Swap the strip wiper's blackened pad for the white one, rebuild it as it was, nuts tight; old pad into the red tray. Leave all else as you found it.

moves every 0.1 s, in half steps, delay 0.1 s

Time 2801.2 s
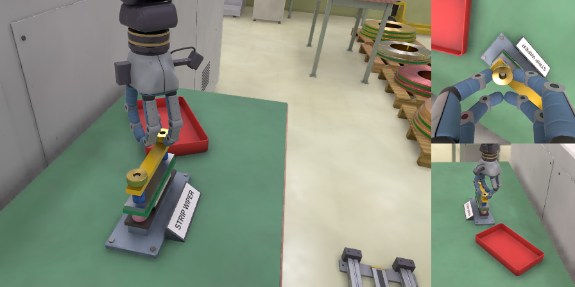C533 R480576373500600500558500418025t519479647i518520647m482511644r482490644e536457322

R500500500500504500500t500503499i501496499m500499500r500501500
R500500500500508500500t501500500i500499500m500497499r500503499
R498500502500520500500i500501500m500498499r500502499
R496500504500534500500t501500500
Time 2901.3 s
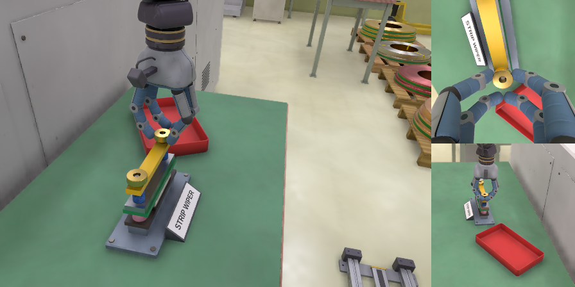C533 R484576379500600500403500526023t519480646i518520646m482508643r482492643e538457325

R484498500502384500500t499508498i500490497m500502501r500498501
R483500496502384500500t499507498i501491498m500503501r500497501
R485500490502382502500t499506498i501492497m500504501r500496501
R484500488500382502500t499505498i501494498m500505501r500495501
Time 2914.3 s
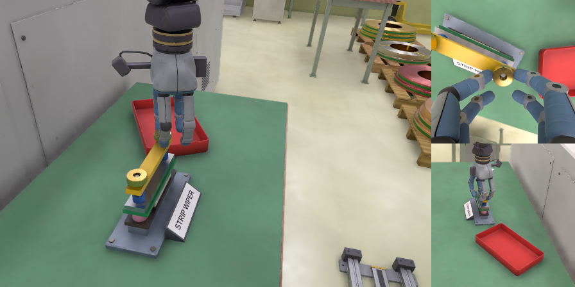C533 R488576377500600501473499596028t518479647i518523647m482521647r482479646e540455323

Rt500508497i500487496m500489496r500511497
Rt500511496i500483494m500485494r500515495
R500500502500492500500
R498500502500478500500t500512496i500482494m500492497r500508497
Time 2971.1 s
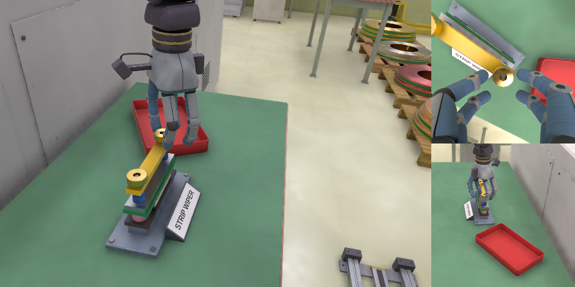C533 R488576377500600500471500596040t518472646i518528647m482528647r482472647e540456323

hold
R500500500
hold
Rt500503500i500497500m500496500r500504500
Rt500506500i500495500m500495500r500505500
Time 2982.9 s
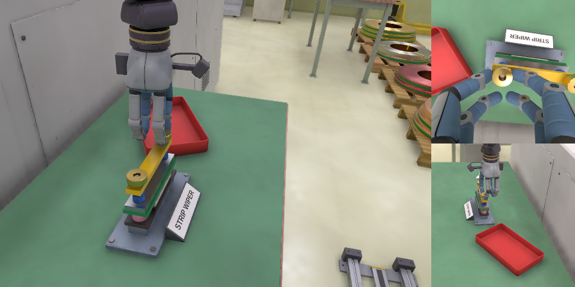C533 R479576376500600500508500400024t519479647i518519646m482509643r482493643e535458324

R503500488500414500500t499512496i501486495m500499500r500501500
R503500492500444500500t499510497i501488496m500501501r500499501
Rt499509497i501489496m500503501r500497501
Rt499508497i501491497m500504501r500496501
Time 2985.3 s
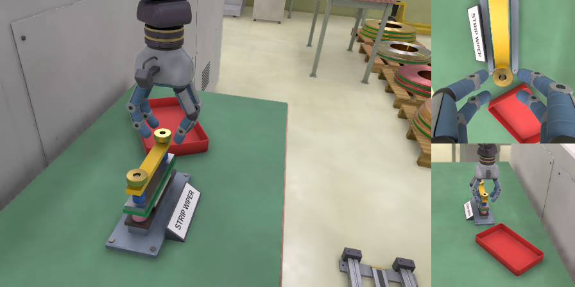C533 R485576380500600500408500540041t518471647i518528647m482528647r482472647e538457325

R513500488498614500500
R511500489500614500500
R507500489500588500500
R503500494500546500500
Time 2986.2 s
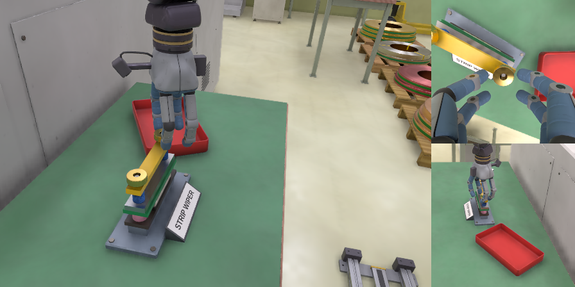C533 R488576377500600500466500594041t518472647i518528647m482528647r482472646e540456323

Ri500495500r500510500
Rt500506500i500495500m500494500r500504500
Rt500505500i500495500m500495500r500504500
Rt500502500i500498500m500499500r500500501
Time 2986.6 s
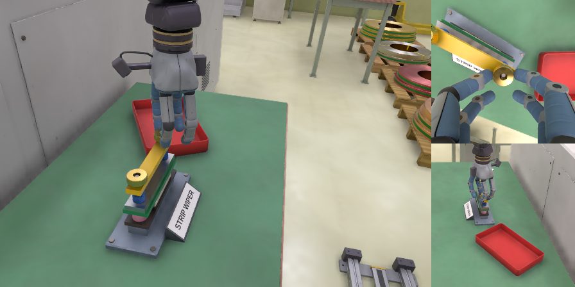C533 R488576377500600500465500594028t518479647i518523647m482521647r482479646e540456323

Rt500504498i500493498m500494498r500507498
Rt500508496i500487495m500488495r500512495
Rt500512496i500483494m500484494r500516494
Rt500511496m500488495
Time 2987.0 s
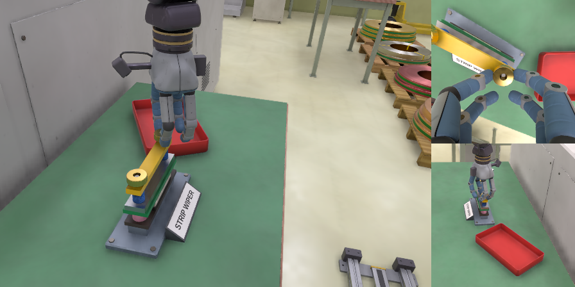C533 R488576377500600500465500594025t519480646i518521646m482510643r482490643e540456323

R498500500500496500500t500512496i500483494r500507498
R498500502500486500500
R498500504500468500500m500497499
R497498508500448500500t500508498i500488497m500502502r500498502
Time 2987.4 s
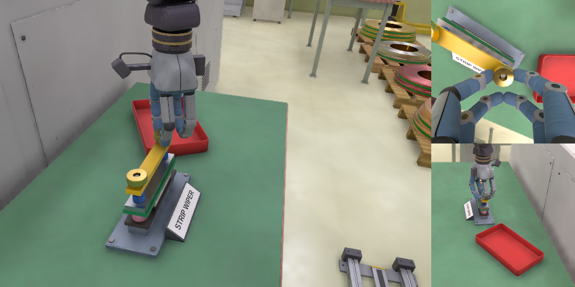C533 R487576378500600500456500590024t519481646i518521646m482507642r482494642e540456324

R493498509500426500500t500506498i500491497m500505502r500496502
R489500509500404500500i500490497m500503501r500497501
R485500510500390500500i500491498
R485500508502384500500i500490497
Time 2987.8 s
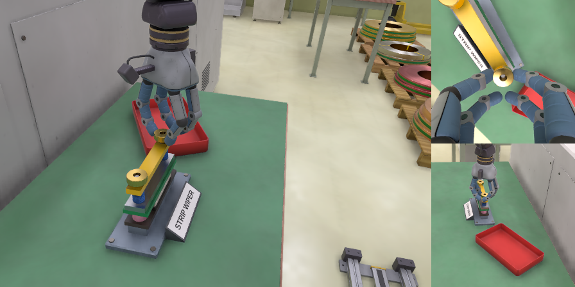C533 R485576379500600500412500547024t520480646i518520646m482510643r482491643e538457325

R485498506502382502500t499508498i500489497m500498500r500502500
R482500502502382502500t499511496i500486495m500496498r500504498
R482500500502382500500i500485495m500495498r500505498
R481500496502382500500t499510497i501488496m500497499r500502499
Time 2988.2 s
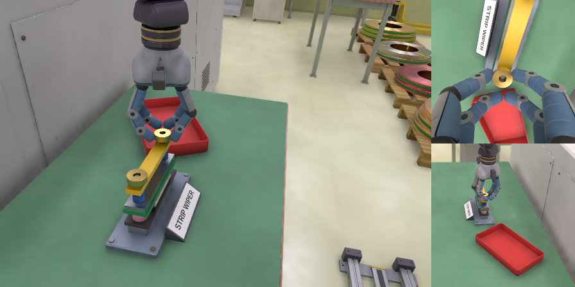C533 R482576380500600500405500468024t519480646i518520646m482507642r482493642e537458326

R485500492500382500500t499509497i501489496m500500501r500499500
R485498490500382502500t499508498i501490497m500501501r500499501
R488500485500382500500t499507498i501493498m500504502r500496502
R490498485502382502500i501493498m500503501r500497501
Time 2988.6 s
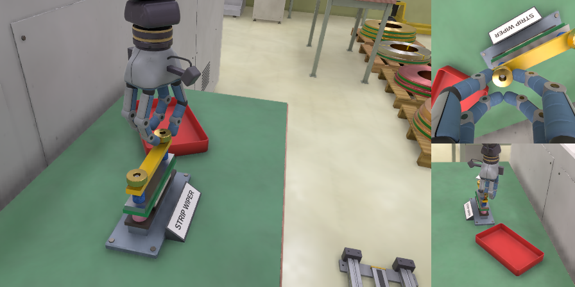C533 R480576378500600500450500414024t520479647i518520646m482508643r482492643e535458325

R494500483502382502500t499507498i501494498m500503501r500497501
R502500482502382500500t499506498i501494499m500503501r500497501
R502500482500396500500i501494498
R505500487500416500500i501493498m500501500r500499500
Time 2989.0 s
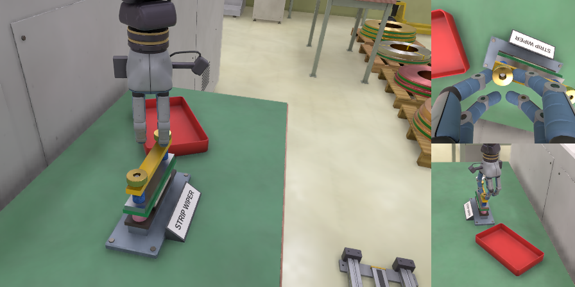C533 R479576375500600500529500404025t519479647i518521647m482511644r482489644e535457323

R503500492500446500500t499507498i502492498r500501500
R502500496500474500500t500508497i502492497m500499499
Rt500506498i502495498m500501500r500499500
Rt500505499i502496499m500503501r500497501
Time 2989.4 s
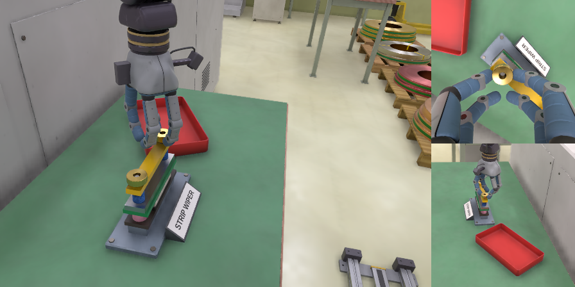C533 R479576373500600500558500418025t519479647i518521646m482512644r482488644e536457322

Ri502496499m500502501r500498501
R500500500500504500500t500503499i501498499m500501500r500499500
R500500500500508500500t500500499i500499500m500498499r500502499
R500500502500520500500i500501500m500499499r500501499
R498500504500534500500t500499500
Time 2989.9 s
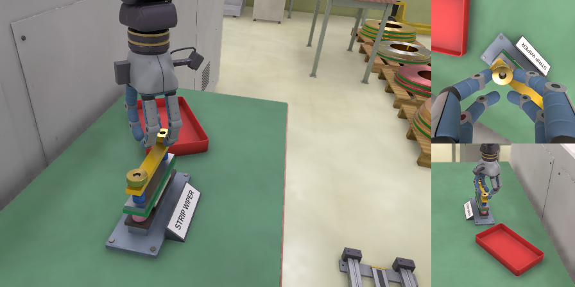C533 R479576373500600500552500415027t519478647i518521646m482513644r482488644e536457322

R497500508500560500500i500501500m500501500r500499500
R497500512500588500500t500499500i500502500m500502500r500498500
R498500516498608500500t500496500i500505500m500506501r500494501
R500500518498614500500t500492500i500507500m500512502r500487502
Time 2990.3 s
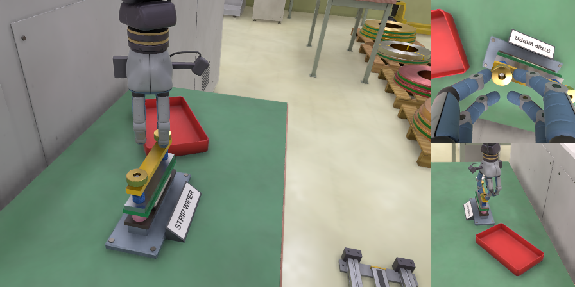C533 R479576376500600500500500400031t519476647i518523647m482514644r482486644e535458324

R504500518498616498500t500494500i500505500m500512502r500487502
R508500515500616498500t500498499m500510501
R512502515500616500500m500506501
R514500513500616500500t500502500
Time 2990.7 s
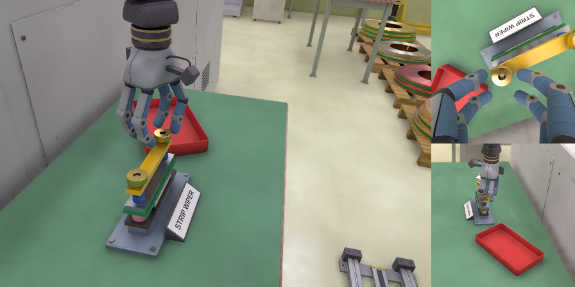C533 R480576379500600500427500431041t519471646i518528647m482526646r482474646e536458325

R515500508498616500500r500498500
R517500504498616500500
R518500502500616500500
R518500498500616500500
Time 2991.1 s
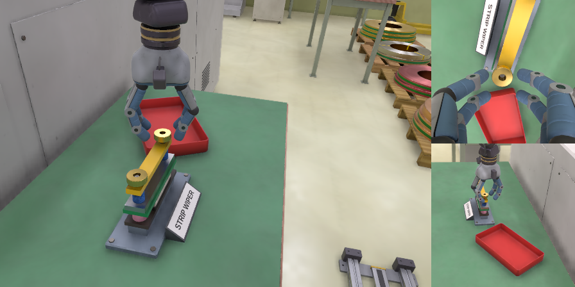C533 R484576380500600500400500506040t519472647i518528647m482528647r482472646e537458326

R515500494498616500500
R515500492498616500500
R513500488498616498500
R511500487500616498500
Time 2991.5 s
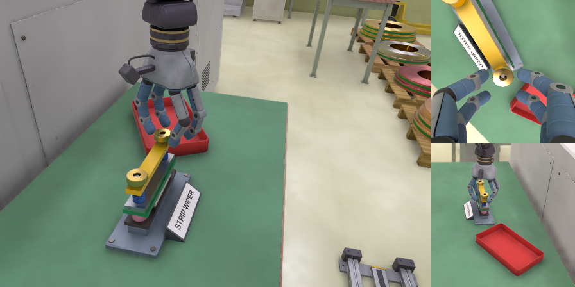C533 R486576379500600500428500570040t519472647i518528647m482528647r482472646e539457325

R506502483500616500500
R504502483500616500500
R500500482498616500500
R498500482498616500500
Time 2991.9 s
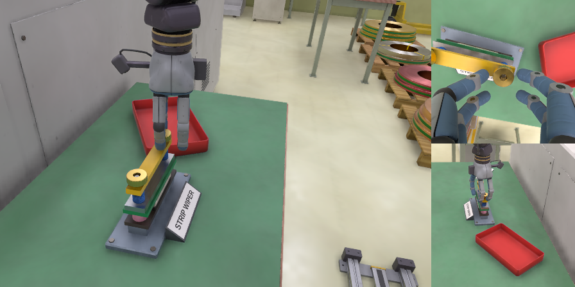C533 R488576375500600500511500599040t519472647i518528647m482528647r482472646e540455322

R494500483500616500500
R490500487500616500500
R486500487498616500500
R485500490498616500500
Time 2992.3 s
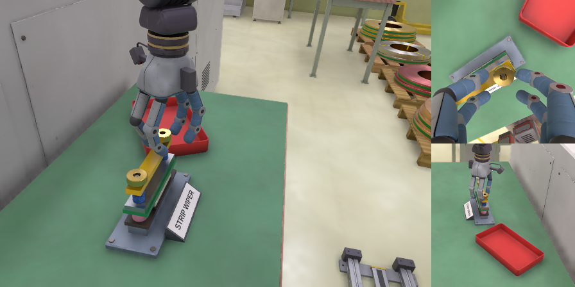C533 R486576372500600500580500560040t519472647i518528647m482528647r482472646e540455321

R485500494498616500500
R484500498500616500500
R482500500500616500500
R482500502498616498500
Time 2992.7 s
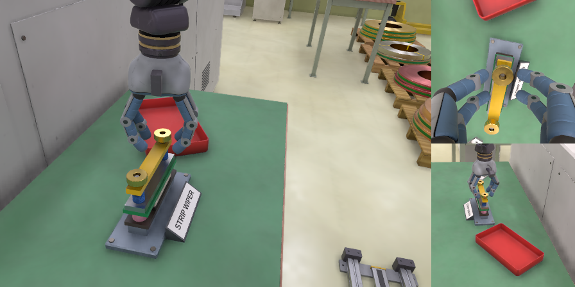C533 R482576371500600501599500483040t519472647i518528647m482528647r482472646e538455321

R488500503498592500500
R494500503500548500500
R498500500500514500500
hold
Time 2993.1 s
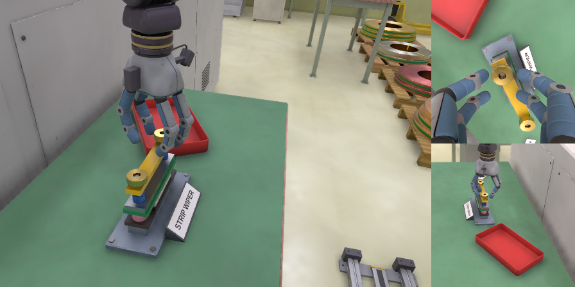C533 R481576372500600500583500444040t519472647i518528647m482528647r482472646e537456321

hold
Rt500504500i500497500m500497500r500503500
Rt500505500i500493500m500495500r500506500
Rt500505500r500510500
Rt500505500m500495500r500504500
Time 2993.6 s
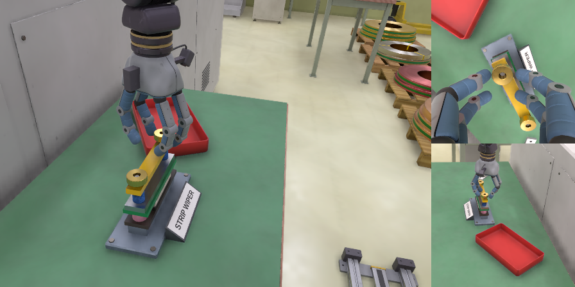C533 R481576372500600500583500445030t519477647i518523647m482524647r482477646e537456321

Rt500505500i500495500m500495500r500504500
Rt500501500m500495500r500503500
Rt500504498i500494498m500495498r500506498
Rt500509496i500488495m500490496r500511496
